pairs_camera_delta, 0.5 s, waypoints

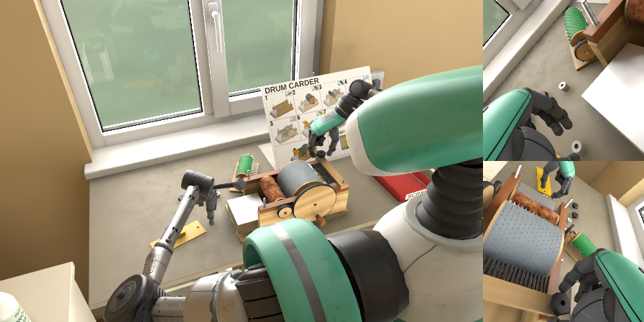R 245 -25 1141, 6 81 59, -100 8 -2, 19, tips 14 23 124, 16 70 125, 6 44 72, -10 41 64, -22 40 58. L -89 149 1086, 3 81 58, 5 58 -81, 30, tips 15 -25 124, 23 -69 125, 6 -69 125, -10 -40 66, -21 -39 60. Base. Camera 1655, -5 -80 -59

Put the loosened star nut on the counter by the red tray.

R: position x=+0 y=+0 z=+0 grip=-19 thumb thumb_x=+1 thumb_y=+8 thumb_z=+0 index index_x=-1 index_y=-7 index_z=+0 middle middle_x=+0 middle_y=+0 middle_z=+3 ring ring_x=+0 ring_y=+0 ring_z=+1 little little_x=+1 little_y=+0 little_z=+1 | L: grip=-1 thumb thumb_x=+0 thumb_y=+0 thumb_z=+0 index index_x=+0 index_y=+0 index_z=+0 middle middle_x=+0 middle_y=+0 middle_z=+0 ring ring_x=+0 ring_y=+0 ring_z=+0 little little_x=+0 little_y=+0 little_z=+0 | base forward=+0 left=+0 turn_left=+0.0
